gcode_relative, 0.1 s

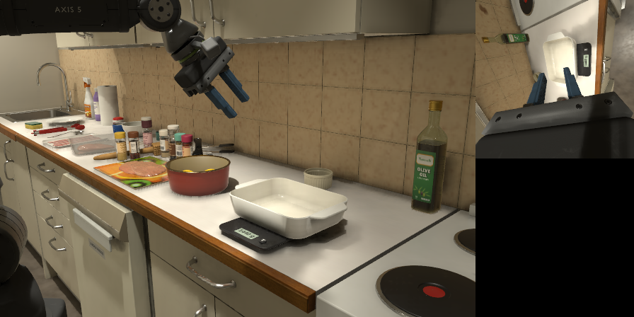R 445 192 324, 57 28 -77, -49 -64 -59, 36. Camera 521 -623 430, -9 96 -26, 100 9 -2

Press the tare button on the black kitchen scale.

G91 G1 X2.4 Y1.5 Z-16.4 A3.7 B2.9 C-6.0 S20.8
